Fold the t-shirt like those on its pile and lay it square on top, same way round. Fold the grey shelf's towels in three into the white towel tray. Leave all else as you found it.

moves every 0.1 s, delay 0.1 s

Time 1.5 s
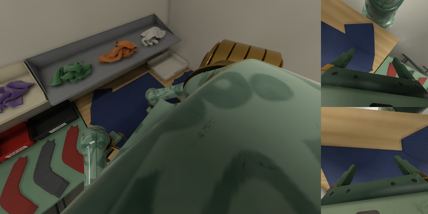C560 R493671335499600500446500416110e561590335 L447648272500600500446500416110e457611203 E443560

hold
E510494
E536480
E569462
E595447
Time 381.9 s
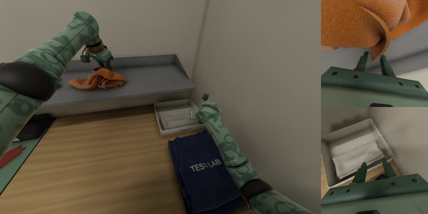C540 R556612366513573567599487495044e578607272 L428558396492591540409477535036e426529305 E500540

hold
hold
hold
hold
L500490498502499497500
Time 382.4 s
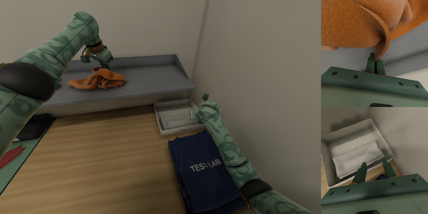C540 R556612366513573567599487495044e578607272 L428558396492591540409477535003e426530305 E500540

L501479496504497493500
R499499499 L502470493506495490500
L502466491508494487500
L503464490508494486500
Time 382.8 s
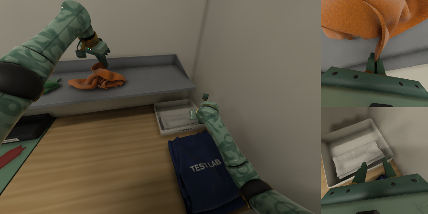C540 R556612365513573567599487495044e578607272 L429549394500589546405485529003e421529304 E500540

L504463490508495487500
L505463489509497489500
L505463488509501491500
L506463486509504493500
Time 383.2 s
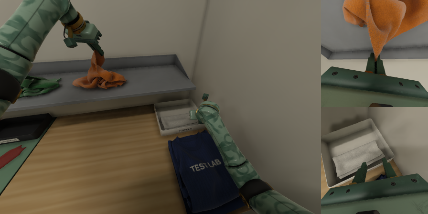C540 R556613365513573567599487495044e577607272 L430533390512581558402498522003e410528300 E500540

L507463484510506495500e483495491
L508463483510507497500e484494490
L508463481510507497500
L509464480510507496500
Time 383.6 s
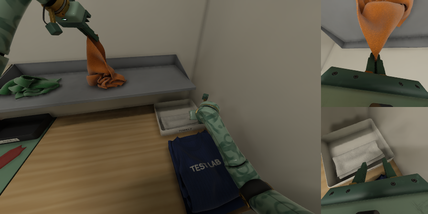C540 R556613365513573567599487495044e578607272 L433517383522571567405501530003e403526296 E500540

L509464479510508496500
L509465478510508496500
L510467478510507496500
L511468477509507496500
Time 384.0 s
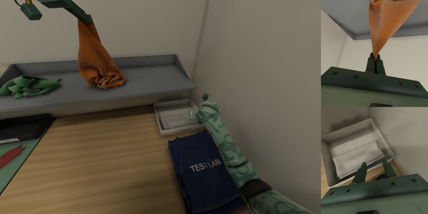C540 R556612365513573567599487495044e578607272 L437502374533558574409501540003e398525292 E500540

L511469476508508496500
L511470474507508496500
L512469472506508496500
L513469470505508496500
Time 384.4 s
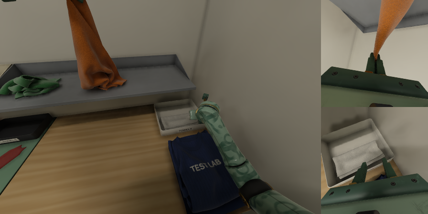C540 R556612365513573567599487495044e578607272 L441491365543548576413500549003e395523289 E500540

L514471470505508496500
L514474469506508496500
L514477468506508496500
L515481467506508496500
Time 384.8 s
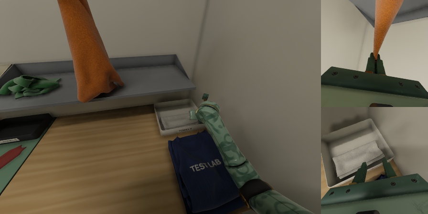C540 R556612365513573567599487495044e577607272 L448477351555538574420500559003e393520287 E500540

L515484466505508496500
L515490465503509497500
L515493464502510498500
L515495463502510498500
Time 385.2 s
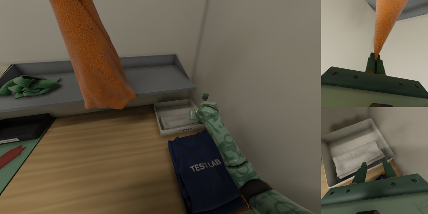C540 R556612365513573567599487495044e577607272 L454472338564531570426500567003e391520284 E500540

L515496462501511499500
L516497461501511499500
L516497462501511499500
L513498469501509499500
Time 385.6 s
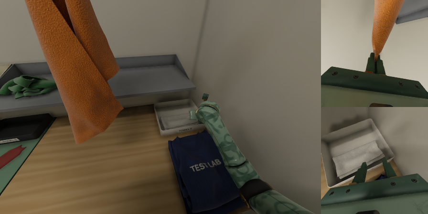C540 R556612365513573567599487495044e578607272 L461470320576527559438500579003e389520282 E500540

L510499477500506499500
L505499488500503499500
hold
hold
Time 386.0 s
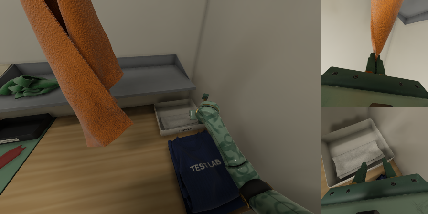C540 R556612365513573567599487495044e578607272 L465470312580526554444500583003e388519281 E500540

hold
hold
hold
hold
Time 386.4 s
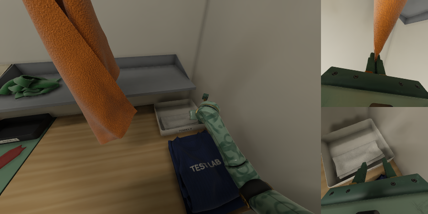C540 R556612365513573567599487495044e578607272 L465470312580526554444500583003e388519281 E500540

hold
L502500500 B500501501
L507500501500501500500e506499506 B499503503
L511500502500502500500e509500509 B499507506
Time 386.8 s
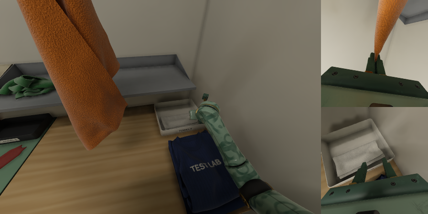C540 R556612366513573567599487495044e578607272 L465470313580526554444500583003e388520281 E500540

L513499502500502500500 B499509508
L510500502 B499509507
L507499501500501500500 B499506505
L506499499
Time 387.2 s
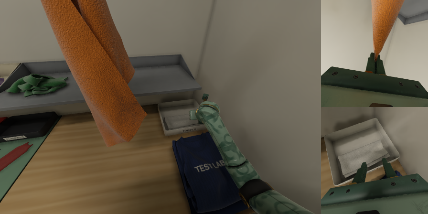C540 R556613365513573567599487495044e579607271 L470470314581526552446500584003e392519285 E500540

L505499499
L505500500 B499501501
L504500501500501500500 B499503502
L504499500 B499504503
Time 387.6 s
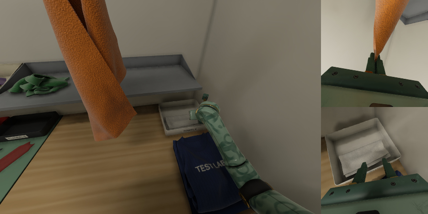C540 R556613366513573567599487495044e577607272 L472470314582526552446500584003e392519285 E500540

L506499501 B499505504
L510500502501501500500 B499506505
L511500501 B499507506
L511500501500502500500 B499507507
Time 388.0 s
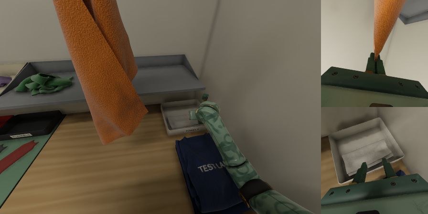C540 R556613366513573567599487495044e578607272 L475470315582526551448500585003e395518287 E500540

L512499501 B499508507
L514499502500502500500 B499509507
L515499502 B498509508
L515500502500502499500 B498509509
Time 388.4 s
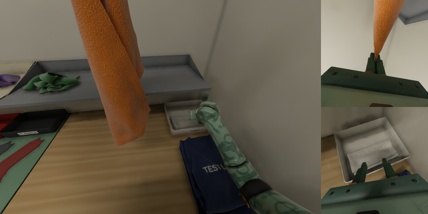C540 R556613366513573567599487495044e578607272 L481470316583526548450500587003e398517290 E500540

L516499501 B498510509
L517499502500502500500 B498511508
L517500502500502500500 B498511509
L517500502500502500500 B499511509
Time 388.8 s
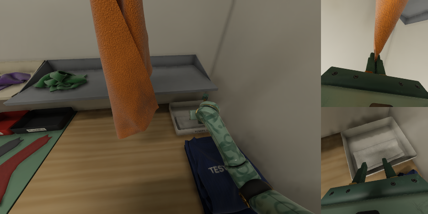C540 R556613366513573567599487495044e578607272 L488470317585526546452500588003e403517292 E500540

L517499501500502500500 B499511509
L517499502500502500500 B498510509
L516500501500502500500 B498510509
L516499500501502500500e514500507 B498510509
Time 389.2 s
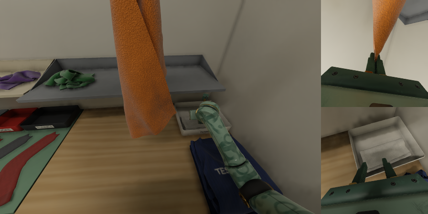C540 R556613365513573567599487495044e578607271 L495470319586526544454500589003e408515295 E500540

L515499501 B498510508
L514500501500502500500 B498509508
L513500500 B499508507
L512499500 B499507506
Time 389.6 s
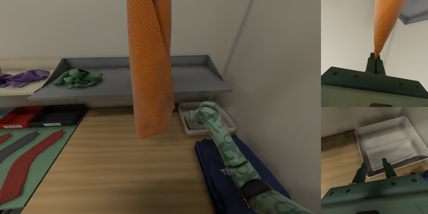C540 R556613366513573567599487495044e578607272 L502470319587526542457500590003e414515297 E500540

L512499501500501499500 B499507506
L511499500 B499506506
L507500500500501500500 B499505505
L506500500 B499504503
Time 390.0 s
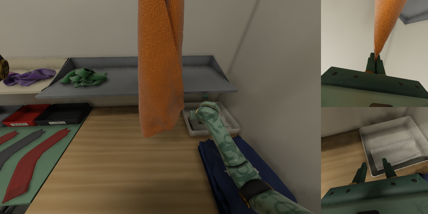C540 R556613366513573567599487495044e578607272 L506470320588526541458500591003e417515299 E500540

L506500499500501500500 B499504502
L504499499 B500503502
hold
L501499500
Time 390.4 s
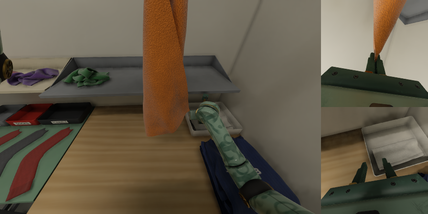C540 R556613366513573567599487495044e578607272 L508470320588526540458500591003e418515299 E500540

L503500499 B500501501
L504499499500501500500
L504499499 B499503502
L506500500500501500500 B499504503
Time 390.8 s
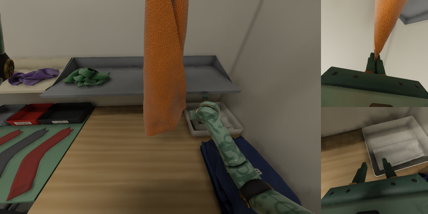C540 R556613366513573567599487495044e578607272 L509470320588526539459500591003e419515299 E500540

L507500499 B499504504
L506499500500501500500 B499504504
L508499500 B499505504
L508499499501501500500 B499505504
